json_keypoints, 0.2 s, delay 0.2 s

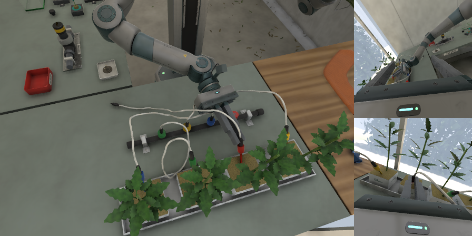R 881 -235 131, 98 9 -18, 12 -98 13, 10. L 565 40 355, 6 -98 -19, -95 0 -31, 128. Camera 1050 -489 676, -47 17 -87, 33 94 1
{"right": {"points": [763.1, -245.6, 152.7, 878.7, -219.6, 128.6, 882.3, -249.6, 132.6]}, "left": {"points": [557.6, 157.9, 377.4, 494.6, 40.2, 332.1, 635.5, 40.3, 377.3]}}

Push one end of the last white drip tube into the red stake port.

{"right": {"points": [763.3, -245.3, 153.7, 878.1, -211.1, 128.9, 883.6, -257.8, 135.3]}, "left": {"points": [555.8, 157.8, 377.9, 492.8, 40.1, 332.6, 633.6, 40.3, 378.0]}}
